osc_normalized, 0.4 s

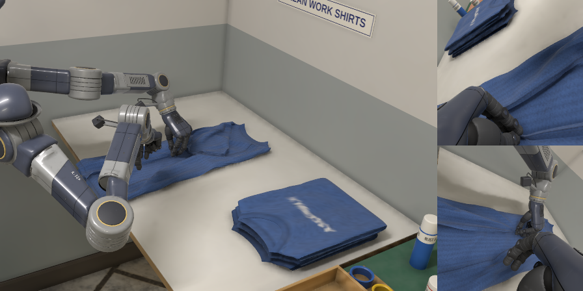R 434 -121 932, 6 8 -99, 62 77 10, 38, tips 15 20 124, 23 73 125, 7 73 125, -10 40 66, -21 39 60. L 634 46 824, -2 5 -100, -33 94 5, 0, tips 14 -40 125, 24 -46 124, 6 -49 126, -10 -43 56, -22 -42 51. Base. Camera -120 -1306 1692, 50 73 -47, 84 -54 7

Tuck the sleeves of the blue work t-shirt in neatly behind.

[0.000, 0.000, 0.000, 0.000, 0.000, 0.000, 0.20, 0.000, 0.000, 0.000, 0.000, 0.000, 0.000, 0.000, 0.000, 0.000, 0.000, 0.000, 0.000, 0.000, 0.000, 0.000, 0.000, 0.000, 0.000, 0.000, 0.000, 0.000, 0.38, -0.028, 0.340, 0.111, 0.036, -0.235, 0.049, 0.013, -0.240, 0.062, 0.001, 0.017, 0.051, 0.003, 0.014, 0.042, 0.000, 0.000, 0.000]
